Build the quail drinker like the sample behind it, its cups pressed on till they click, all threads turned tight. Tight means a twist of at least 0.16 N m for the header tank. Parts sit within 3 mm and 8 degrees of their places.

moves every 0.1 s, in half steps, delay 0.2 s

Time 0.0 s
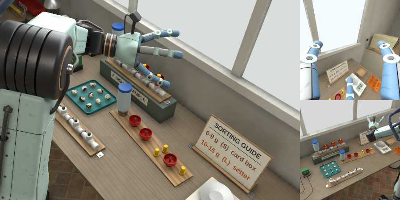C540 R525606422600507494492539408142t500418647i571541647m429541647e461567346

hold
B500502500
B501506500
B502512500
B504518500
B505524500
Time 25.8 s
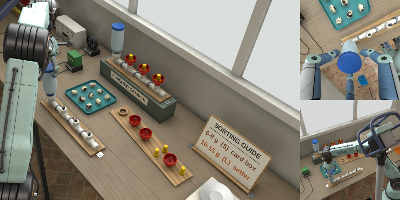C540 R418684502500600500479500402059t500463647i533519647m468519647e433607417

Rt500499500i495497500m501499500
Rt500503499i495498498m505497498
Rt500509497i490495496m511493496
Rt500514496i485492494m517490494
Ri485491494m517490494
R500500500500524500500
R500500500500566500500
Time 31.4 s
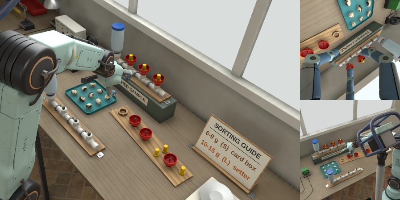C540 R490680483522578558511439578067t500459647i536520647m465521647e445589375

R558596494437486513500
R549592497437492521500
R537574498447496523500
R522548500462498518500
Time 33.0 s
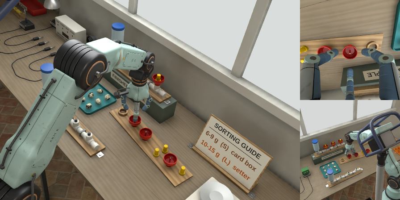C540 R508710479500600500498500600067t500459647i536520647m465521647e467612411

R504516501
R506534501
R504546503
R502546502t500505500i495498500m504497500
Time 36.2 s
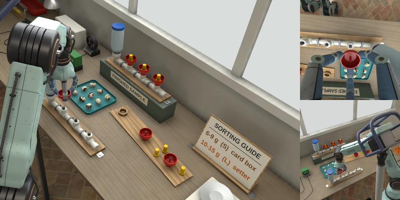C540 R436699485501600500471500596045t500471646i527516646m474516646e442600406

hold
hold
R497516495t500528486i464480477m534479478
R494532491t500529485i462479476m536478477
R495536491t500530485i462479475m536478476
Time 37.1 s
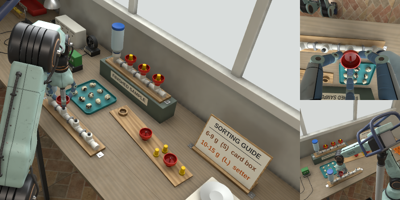C540 R435707483500600500471500596045t500471646i527517646m473516646e441601408

R500520500
R500526500
R500530500i464478476
R500530500
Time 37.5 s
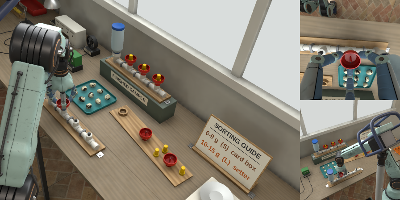C540 R435710483500600500471500596045t500471646i527517645m473516646e442602410

hold
hold
R500518500t500529486i465479480m536480479
R500508500t500527487i467480482m534481481
R500500500t500526488i469481483m532482482
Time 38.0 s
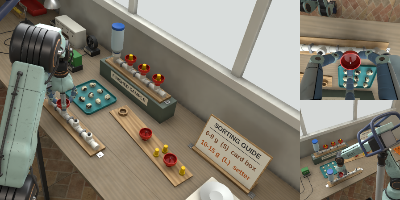C540 R435711483500600501471499596045t500471646i526516644m473515645e442602410

R500492500t500525489i469481484m531482483
R500492500i470481484m530482484
Rt500524489i470482484m530483484
Ri471482484
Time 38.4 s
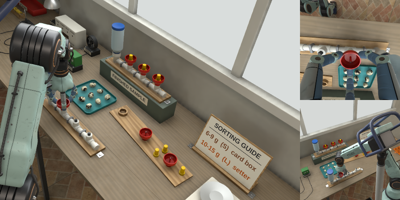C540 R435710483500600500471500596045t500471646i527517645m473516646e442602409

hold
Rt500518493i477486490m523487490
Rt500506498i492495498m508495498
R500496500t500499500i501500500m499500500
Rt500497500i502501500m498501500
R500498498t500496500i504502500m496502500
R500500498t500492500i506503500m494504500
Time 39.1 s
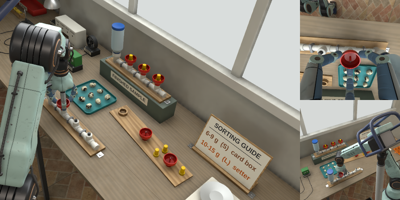C540 R435710484500600500471500596049t500468646i529517646m471516647e442602409

R500498500i506503500m495503500
R500480500t500496500i503501500m498502500
R507462497502500500500t500498500i502501500m498501500
R537456488512500502500m499501500
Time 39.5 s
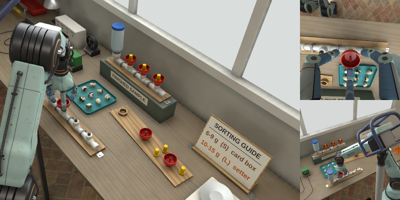C540 R435709483500600500471500596063t500461647i534520646m466519647e442602409

R571460480524500502500
R598468473541502497500t500499500
R611480467554502491500
R616490464560504484500
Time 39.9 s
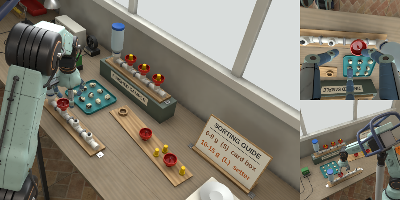C540 R446700481499599513471487595065t500460646i535521646m465520647e444597399

R616498466557506478500
R615500468535504476500
R617502470508504477500
R621508473496504479500
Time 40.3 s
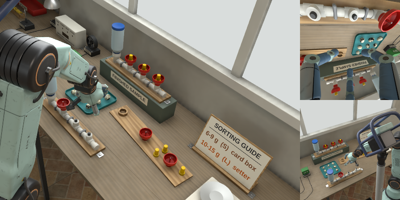C540 R471698474512585552469454583066t500459646i535521646m465520647e446590378

R623512473489504484500
R623522473468502496500
R618532478447502511500
R609542483441500524500
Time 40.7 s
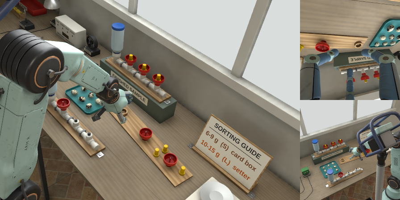C540 R497700468523585547466462586066t500459646i535521646m465520647e448591379

R590544486444500529500
R561536490457500525500
R536524494471500517500
R515510497486500510500
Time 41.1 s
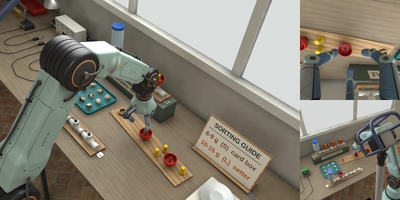C540 R517708462506599509469493595066t500459646i535521646m465520647e464601396

hold
hold
hold
hold
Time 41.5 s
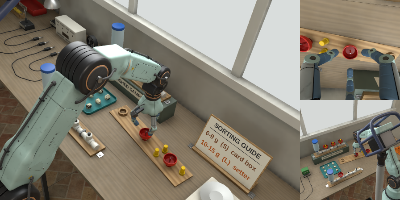C540 R520710461499600500469500595066t500459646i535521646m465520647e471608402

R502516502
R502534500
R502542500
R500542500t500505500i496498500m504498500
R500532500
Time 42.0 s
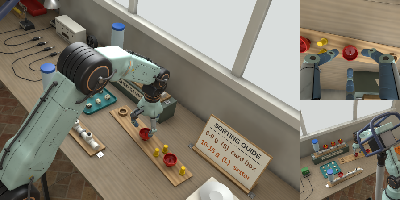C540 R520714462499600500469500595066t500459646i535521646m465520647e472609403

R500516500500500498500t500505500i496498500m504497500
R500506500t500505500i496498500m504497500
R500502500t500505500i497498500m504497500
Rt500505500i497498500m504498500
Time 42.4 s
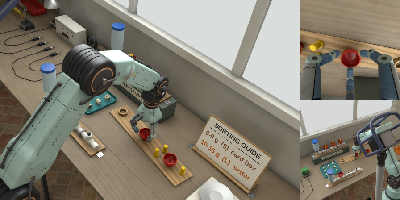C540 R521721462500600500469500595057t500464647i532519646m468518647e473612405

Rt500505500i497498500m504498500
Rt500501500i499499500m501500500
Rt500509497i488493496m512493496
R500498500t500518493i477487490m523486489
R500482500t500524490i471483485m530483484
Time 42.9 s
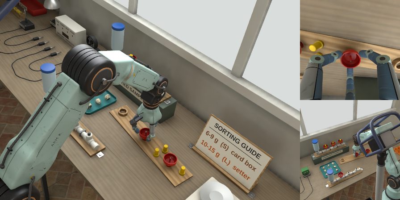C540 R521721462500600500469500595050t500469647i529517646m472516647e473612405

R496460501t500523490m528484485
R481436503
R463420504
R434420507500496500500
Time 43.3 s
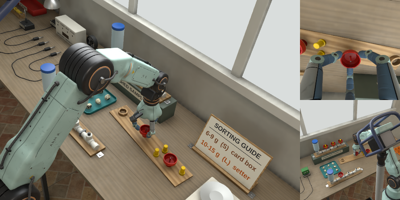C540 R520715462500600500469500595045t500470646i527517646m474515646e472610404

R409430510500494502500
R392450511498490502500
R386470512498484500500
R382486512500480502500
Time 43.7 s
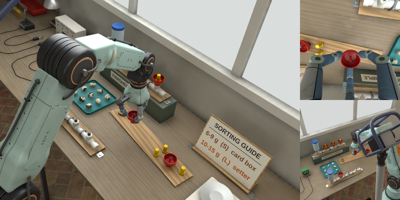C540 R504699464500600500466500594045t500471646i527517646m474515646e462601398

R378498513500478502500
R378506513500480502500
R382510514500484502500
R390512511500490502500
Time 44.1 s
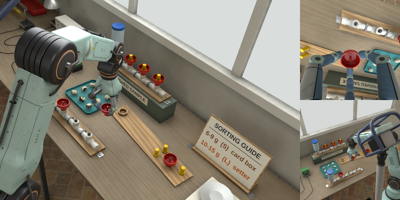C540 R478696467501600500452501588045t500471646i527517646m474515646e452596393

R405514510502492502500
R432512506
R460508505500498502500
R483504503
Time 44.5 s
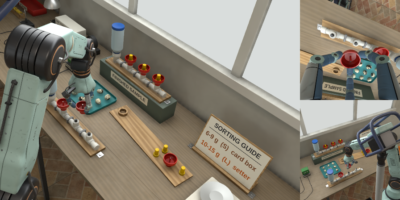C540 R456699469501600500445500584045t500471646i527517646m474515646e447595393

hold
R500500500
R500500500
hold
hold
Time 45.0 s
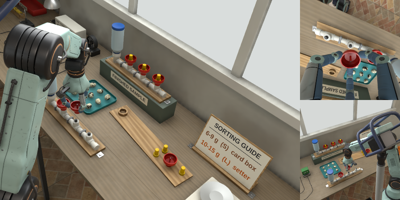C540 R452699470500600500445500584045t500471646i527517646m474515646e446595394

R495516491t500528486i466479479m534481478
R493530484t500529486i465478478m536480477
R494534487t500529485i464478477
R495534491
R499532496
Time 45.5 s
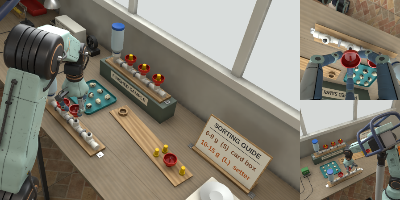C540 R451704468500600500445500584044t500471646i528516646m474515646e446595394

R500528500
R500524500
R500520500
R500526500
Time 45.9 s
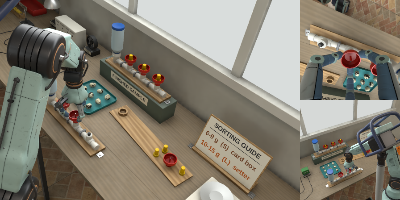C540 R451710467500600500445500584044t500471645i528516645m474516645e446596397

R500532500
hold
R498528498
hold
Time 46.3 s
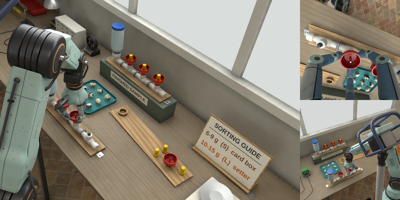C540 R451711467500600501445499584045t500471645i528516645m475515645e447596397

hold
R498518500t500527488i466481481m533480480
R500508500t500526489i468482483m532481482
R500500498t500525489i469482484m530482483
R498492498t500524490i470483485m529483484
hold
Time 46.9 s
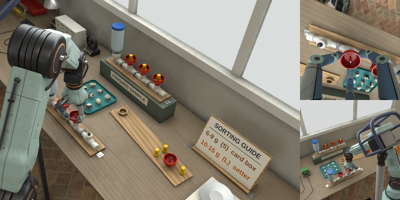C540 R451711467500600500445500584045t500470645i528516645m474515645e446596397

R500494498t500523490i471483485m529483484
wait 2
Rt500512496i485491494m515491494
R498496498t500501500i499500500m501500500
Rt500498500i502501500m498501500
R500498500t500496500i503502500m497502500
R500500500t500493500i505502500m495503500
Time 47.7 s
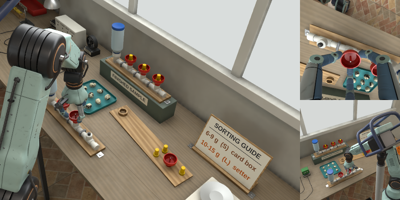C540 R451710467500600500445500584047t500469646i528516646m473516646e446596397

R500496500t500493500i505503500m495503500
R500480500i503501501
R507462497502500500500t500497501i502501501m497501501
R535454486510502500500t500498501
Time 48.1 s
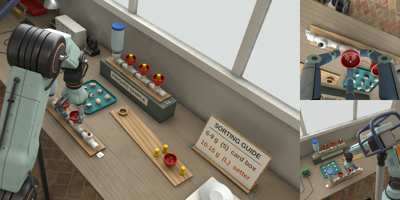C540 R451710467500600500445500584059t500463646i533519646m468519646e446596397

R566456473523502496500i501501500
R590466461538506491500m499500500
R604476453552510483500
R608488450555514475500
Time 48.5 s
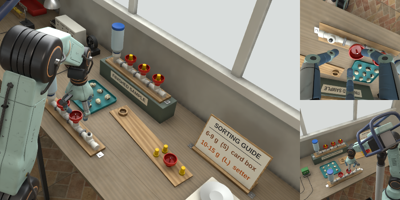C540 R458701464501600509446493584065t500459647i535520647m465520647e446592386

R608496452550516470500
R609500456529516475500
R614502455507516481500
R618502456497518485500
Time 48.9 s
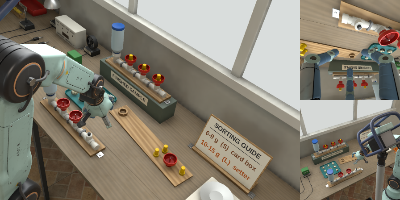C540 R481697455519587544451470581066t500459647i535521647m464520647e441588366

R618502456492518486500
R618506456492516488500
R618514456489514494500
R615526458474512512500
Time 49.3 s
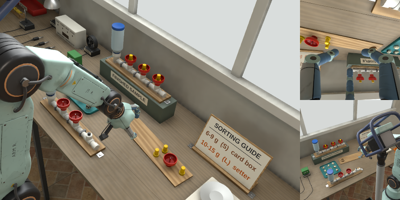C540 R506698446535584542457474587066t500459647i536521647m464520647e442588369

R615534461460512531500
R605542468456508543500
R588544475459506546500
R558534482471504538500
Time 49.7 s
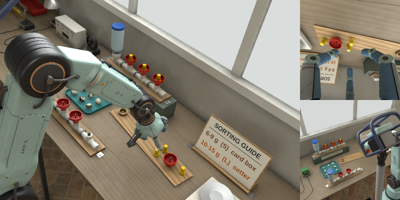C540 R530702436529593524467486593066t500459647i536521647m464520647e455593379

R534524490481502527500
R513512496490500512500
hold
hold
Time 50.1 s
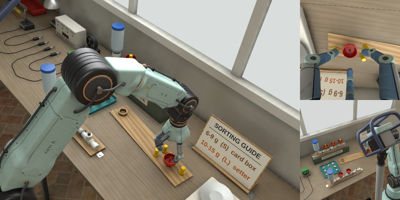C540 R543710431501600502471499596066t500459647i536521647m464520647e477606390

R500500500
hold
hold
hold
R500516502
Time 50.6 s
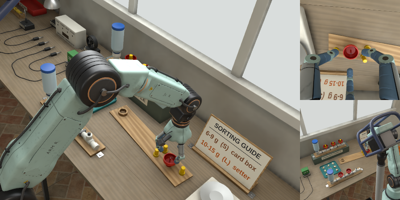C540 R544710430500600500471500596066t500459647i536521647m464520647e478607391

R499532504
R501542504
R500542502t500505500i496497500m505497500
R500532500
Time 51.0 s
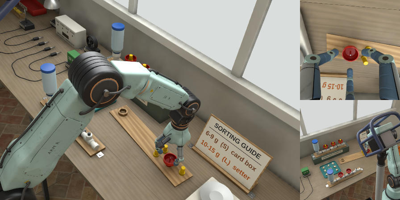C540 R544715431500600500471500596066t500459647i536521647m464520647e479608392

R500518500t500505500i496497500m505497500
Rt500505500i495498500m505497500
Rt500505500i495498500m505497500
Rt500505500i495498500m505497500
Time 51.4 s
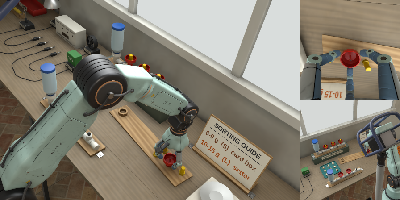C540 R544721431500600500471500596055t500465647i532518647m469517647e481610393

Rt500501500i499499500m502499500
Rt500510497i488493496m513493495
Rt500519493i477486490m523487489
R500498500t500525489i470482484m530483483
R500482500
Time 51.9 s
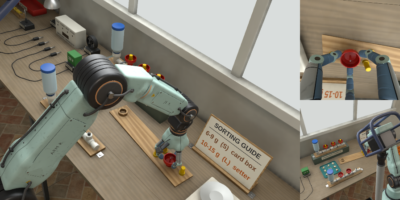C540 R544721431500600500471500596049t500468647i529517647m472516647e481610393

R498462502t500523490
R483438505
R466420508
R440418516500498500500
